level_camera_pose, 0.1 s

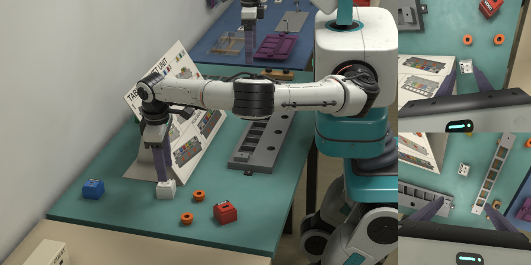R 125 787 1915, 0 100 0, 16 0 99, 128. L -149 882 1364, 2 99 11, -17 11 -98, 53. Base. Camera 965, -3 49 87, 100 7 0
R531697729500600500516500599128 L463721591502599511483511402053 B500500500

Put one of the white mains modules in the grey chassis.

L462722591502599511483511402053
